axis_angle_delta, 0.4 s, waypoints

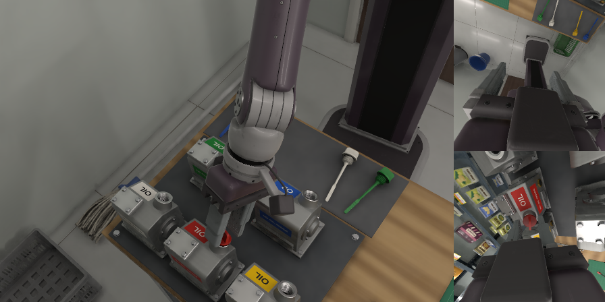R 707 -57 136, 48 -7 -87, -82 32 -48, 35. L 316 151 435, 0 0 -100, 0 -100 0, 94. Camera 901 136 771, -42 -35 -84, -52 85 -10

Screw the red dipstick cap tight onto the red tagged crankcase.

right position: 0.0 0.0 -0.1; rotation: -0.48 0.08 0.87 52.4
left position: 0.0 0.0 0.0
